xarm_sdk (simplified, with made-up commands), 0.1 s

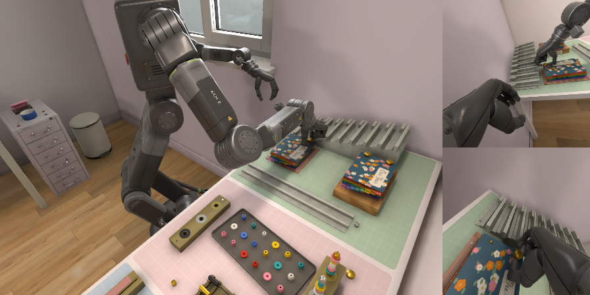R 484 -231 37, 5 -3 -100, 92 40 4, 14, tips 17 26 106, 17 67 107, 6 44 67, -10 42 59, -22 41 52. L 432 55 113, -6 -37 -93, -80 58 -18, 31, tips 15 -24 124, 21 -70 125, 4 -69 125, -12 -70 122, -28 -72 109. Base. Camera -50 -902 644, 20 77 -60, 95 -30 -7
right.set_servo_cartesian([484.4, -230.9, 37.4, 177.7, 2.6, 113.3])
right.set_gripper_position(126)
right.move_thumb(16.7, 26.2, 106.1)
right.move_index(17.2, 67.3, 107.3)
right.move_middle(6.5, 43.5, 67.3)
right.move_ring(-9.7, 41.5, 59.3)
right.move_little(-21.9, 40.5, 52.4)
left.set_servo_cartesian([432.2, 55.0, 112.6, -169.2, -19.5, -129.5])
left.set_gripper_position(274)
left.move_thumb(15.2, -23.7, 123.9)
left.move_index(20.9, -69.9, 125.4)
left.move_middle(4.2, -69.5, 125.1)
left.move_ring(-12.5, -70.3, 121.6)
left.move_little(-27.6, -72.4, 109.0)
base.move(0.0, 0.0, 0.0)

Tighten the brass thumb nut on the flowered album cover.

right.set_servo_cartesian([485.7, -232.4, 38.2, 177.3, 0.3, 133.3])
right.set_gripper_position(129)
right.move_thumb(16.8, 26.5, 106.1)
right.move_index(16.8, 67.5, 107.3)
right.move_middle(6.5, 43.5, 73.3)
right.move_ring(-9.7, 39.5, 63.3)
right.move_little(-20.9, 38.5, 56.4)
left.set_servo_cartesian([432.5, 55.3, 112.4, -169.2, -19.5, -129.6])
left.move_index(20.9, -70.3, 125.1)
left.move_middle(4.2, -69.9, 125.4)
left.move_little(-27.5, -72.3, 109.0)
base.move(0.0, -0.1, 0.0)
